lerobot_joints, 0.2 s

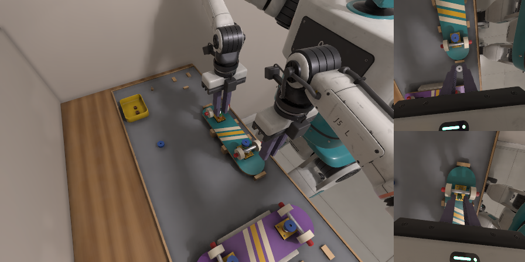R joints 114 37 -113 128 -79 73 -11, 332 -130 83, 0 0 -100, -99 -11 0, 21. L joints 98 35 -82 129 103 -96 11, 306 105 143, 0 0 -100, -99 -10 0, 17. Torso joints 306. Base. Camera 564 297 588, -19 -58 -79, -94 34 -2
{"right_j1.pos": 114.2, "right_j2.pos": 37.1, "right_j3.pos": -112.9, "right_j4.pos": 128.0, "right_j5.pos": -79.3, "right_j6.pos": 72.7, "right_j7.pos": -10.8, "right_grip.pos": 16, "left_j1.pos": 97.5, "left_j2.pos": 35.2, "left_j3.pos": -82.0, "left_j4.pos": 129.0, "left_j5.pos": 102.8, "left_j6.pos": -95.5, "left_j7.pos": 10.9, "left_grip.pos": 13, "t1.pos": 305.5, "forward.pos": 0.0, "left.pos": 0.0, "turn_left.pos": 0.0}

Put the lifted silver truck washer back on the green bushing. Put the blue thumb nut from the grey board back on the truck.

{"right_j1.pos": 116.2, "right_j2.pos": 37.7, "right_j3.pos": -110.5, "right_j4.pos": 127.1, "right_j5.pos": -75.5, "right_j6.pos": 75.2, "right_j7.pos": -12.8, "right_grip.pos": 16, "left_j1.pos": 97.5, "left_j2.pos": 35.2, "left_j3.pos": -82.0, "left_j4.pos": 129.0, "left_j5.pos": 102.8, "left_j6.pos": -95.5, "left_j7.pos": 10.8, "left_grip.pos": 0, "t1.pos": 305.5, "forward.pos": 0.0, "left.pos": 0.1, "turn_left.pos": 0.0}
